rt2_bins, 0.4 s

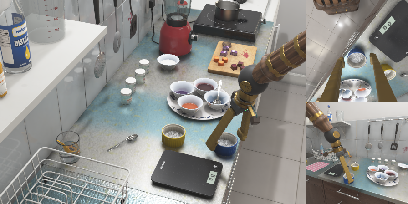R 635 148 910, 27 0 -96, 0 100 0, 112. Camera -357 951 1951, 73 -37 -58, -44 -90 2

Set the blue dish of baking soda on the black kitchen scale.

0 132 128 114 128 128 128 51
